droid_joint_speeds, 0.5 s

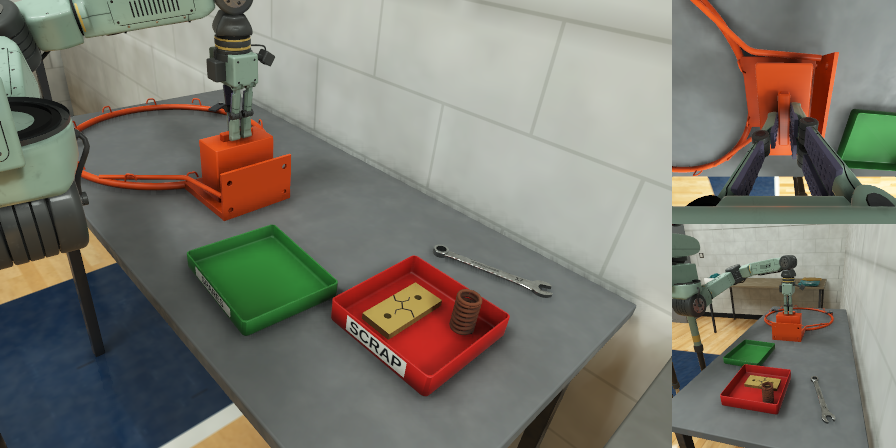R joints -83 105 77 101 73 99 -21, 646 241 149, 0 0 -100, 0 -100 0, 13. Torso joints 609. Base. Camera 150 -565 536, 59 60 -54, 74 -67 7

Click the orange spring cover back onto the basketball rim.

[0.01, 0.00, 0.01, 0.00, 0.01, 0.00, 0.00, 1.00, -0.001, 0.000, 0.000, 0.000]
